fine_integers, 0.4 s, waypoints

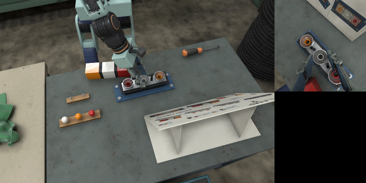R 469 173 76, 14 39 -91, 94 -34 0, 46. Camera 908 128 720, -50 2 -86, 10 99 -4
46881,17305,7588,-23328,-16469,-5028,4613

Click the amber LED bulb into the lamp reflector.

46886,17305,7493,-23337,-16475,-5014,5808
